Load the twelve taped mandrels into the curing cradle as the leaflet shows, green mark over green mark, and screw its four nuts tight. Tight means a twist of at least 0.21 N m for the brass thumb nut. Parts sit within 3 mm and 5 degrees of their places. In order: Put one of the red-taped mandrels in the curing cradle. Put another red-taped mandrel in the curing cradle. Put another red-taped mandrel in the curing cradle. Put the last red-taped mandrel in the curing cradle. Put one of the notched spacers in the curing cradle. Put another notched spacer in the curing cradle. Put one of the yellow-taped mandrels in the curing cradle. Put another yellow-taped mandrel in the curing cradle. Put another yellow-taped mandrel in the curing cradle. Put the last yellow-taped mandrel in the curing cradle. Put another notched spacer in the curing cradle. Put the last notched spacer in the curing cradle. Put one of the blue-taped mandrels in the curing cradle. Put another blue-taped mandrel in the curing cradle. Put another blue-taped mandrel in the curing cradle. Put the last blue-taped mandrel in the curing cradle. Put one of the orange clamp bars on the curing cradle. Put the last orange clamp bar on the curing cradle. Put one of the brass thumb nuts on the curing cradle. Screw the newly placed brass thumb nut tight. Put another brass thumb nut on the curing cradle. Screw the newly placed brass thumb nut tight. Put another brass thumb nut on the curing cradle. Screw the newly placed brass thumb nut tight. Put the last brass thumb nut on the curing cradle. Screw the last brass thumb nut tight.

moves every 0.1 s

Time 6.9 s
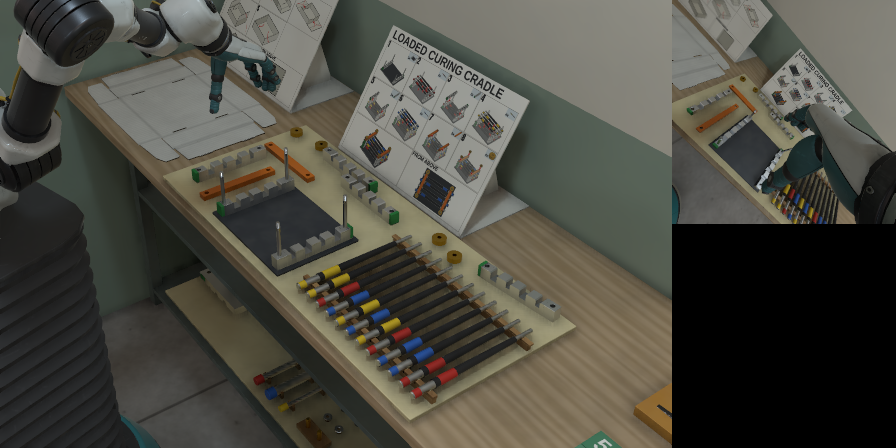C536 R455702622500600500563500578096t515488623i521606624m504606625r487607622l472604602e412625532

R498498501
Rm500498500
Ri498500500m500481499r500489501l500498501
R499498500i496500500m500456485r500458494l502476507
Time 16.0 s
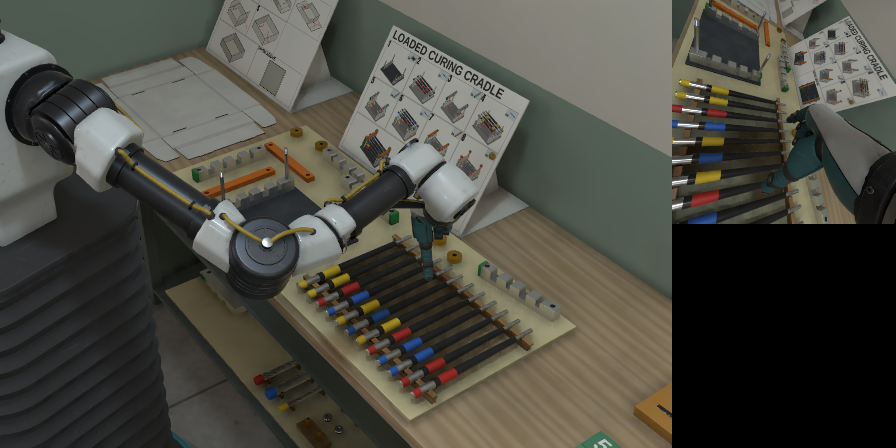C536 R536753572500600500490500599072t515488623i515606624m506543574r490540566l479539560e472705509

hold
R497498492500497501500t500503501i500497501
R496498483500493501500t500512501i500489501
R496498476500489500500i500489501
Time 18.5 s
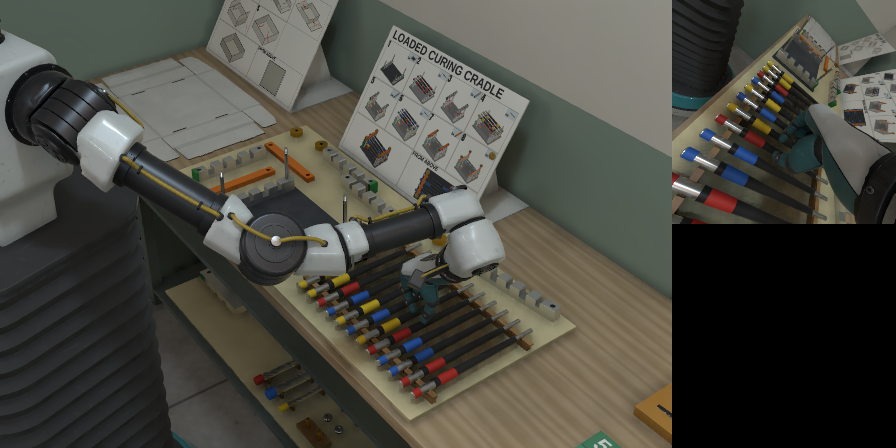C536 R534770552499600500441499581007t515531625i515562625m506543575r490540567l479539560e474710521

R498516499
R497516499
R498512500
R498506500
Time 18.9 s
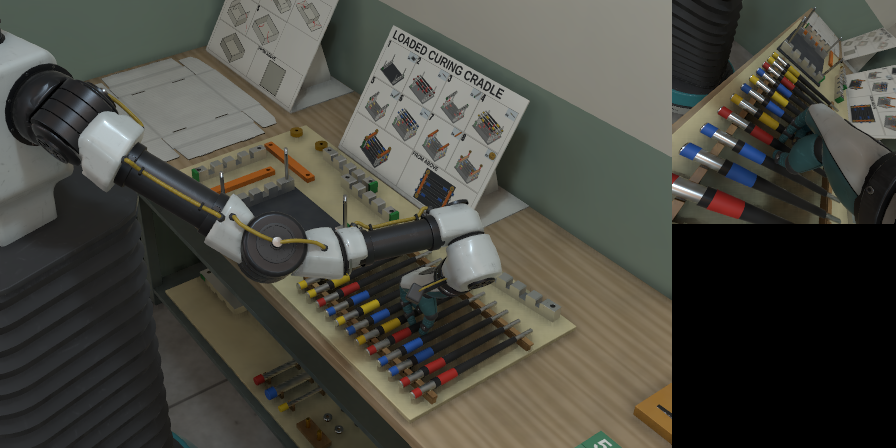C536 R534777552500600499442500581005t515532625i515561625m506543575r490540567l479539560e474712524

R498501500
hold
Ri500502500
Rt499498500
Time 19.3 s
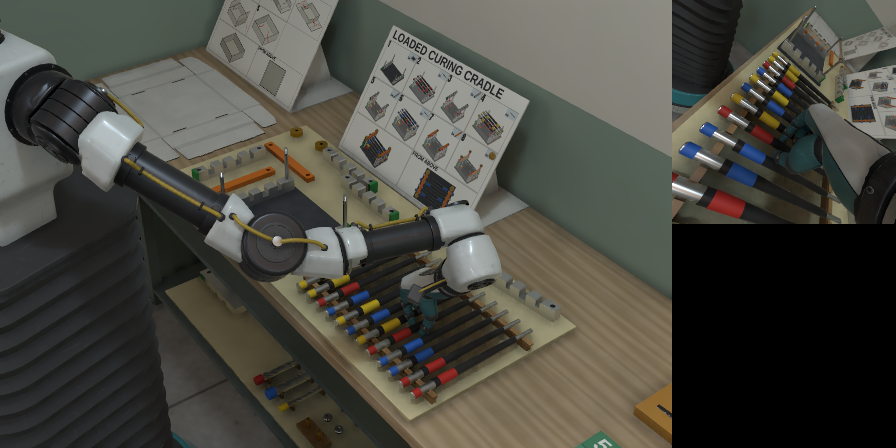C536 R534777552500600500442500581005t515532624i516561625m506543575r490540567l479539560e474712525

Rt500505500
hold
Rt500505500
Rt500503499i500498500m500500499r500500499l500500499
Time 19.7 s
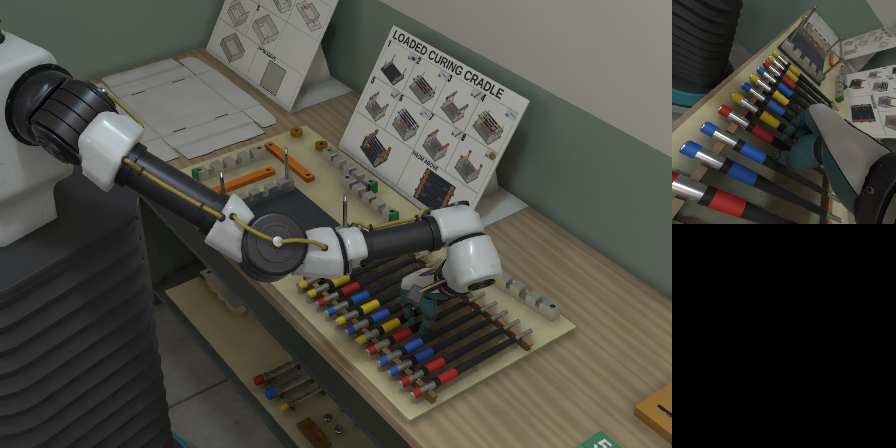C536 R534777552500600500442501581003t515535625i516562625m506543575r490540567l479539560e474712525

Rt501507497i501493498m500500497r500500497l500500498
Rt501512495i502488496l500500497
Rm500500497r500500497
Rt501512496m500500497r500500497l501500497
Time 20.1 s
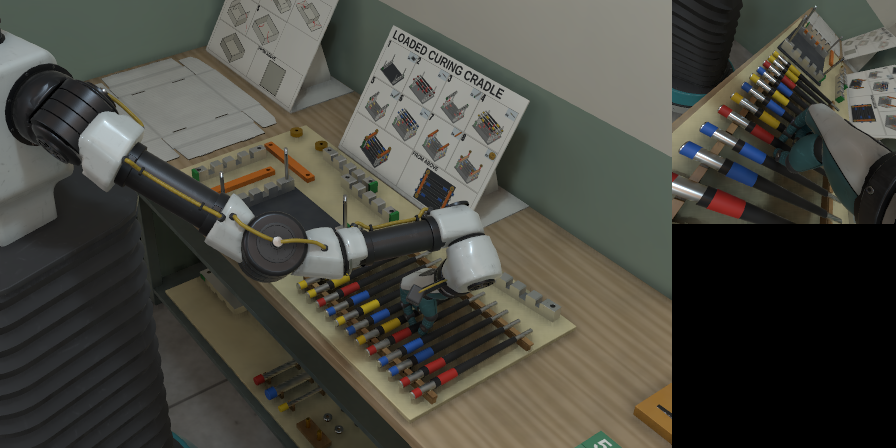C536 R534777552500600499442500581001t515535624i516560625m506544571r490540563l479539557e474713525

Rm500500497r500500497
Rm500500497r500500497l501501498
Rm500500497r500500497l500500498
R497497500
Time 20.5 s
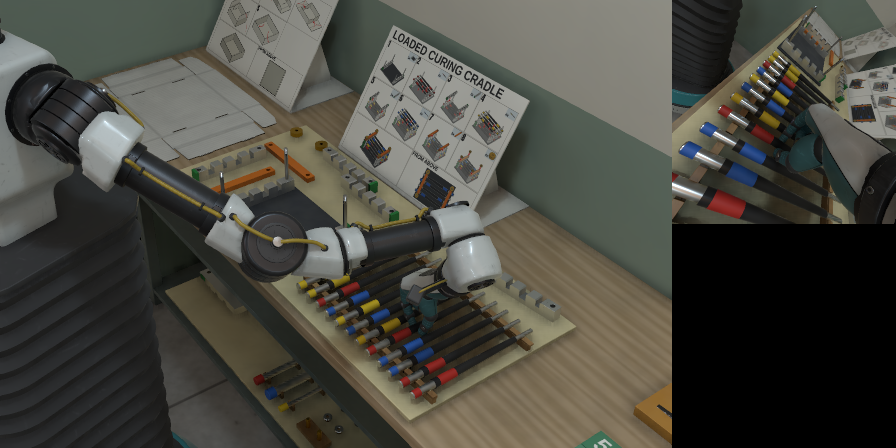C536 R534777552500600500442500581002t515535624i516560625m506544567r490540560l479540554e474713525

R497491500m500500497r500501497l500500498
R498483500
R498473501m500500497l500501498
R498465500
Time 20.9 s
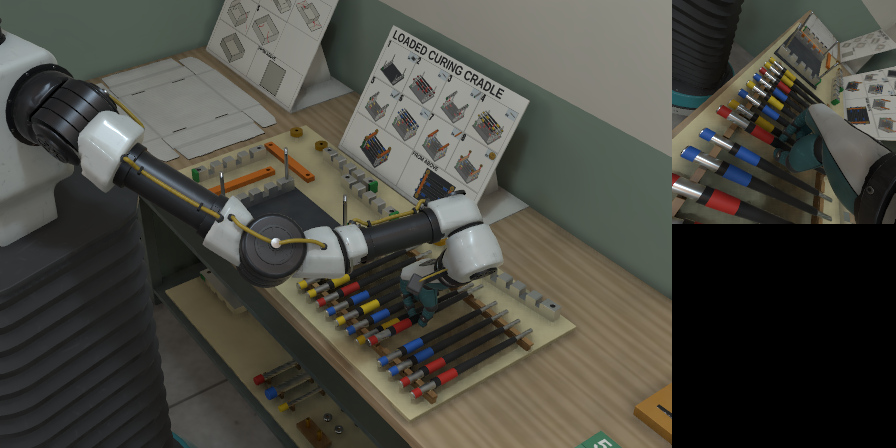C536 R534770553500600499442501581002t515535624i516560625m506544564r490541557l479540552e474711521

R498455500m500501498r500501499l500501499
R498450500
R498451500
R498455500r499501499l500501500
